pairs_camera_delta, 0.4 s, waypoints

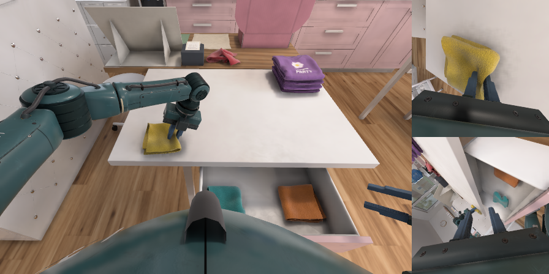R 404 146 436, -70 -14 69, -1 98 19, 37. L -113 -4 627, -41 63 66, 91 20 37, 15. Base. Head 0 49. Camera 1289, 0 -66 -75

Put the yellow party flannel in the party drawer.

R: position x=+0 y=+0 z=+0 | L: position x=-3 y=+2 z=+1 rotation rx=-0.4 ry=-0.3 rz=+0.4 grip=-10 | base forward=+0 left=+0 turn_left=+0.0
